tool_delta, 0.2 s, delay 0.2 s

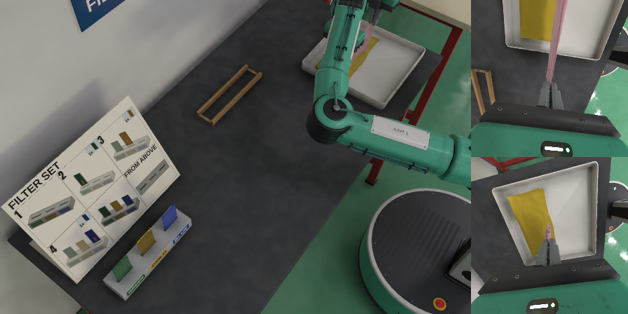R 448 1088 1265, 0 100 0, 78 0 -63, 3. L 313 1087 1091, 0 100 -1, 78 -1 -62, 3. Base. Camera 1267, 0 83 56, 100 0 0

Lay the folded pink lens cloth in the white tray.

R589476500500500498502 L589479499501499498502 B500500500
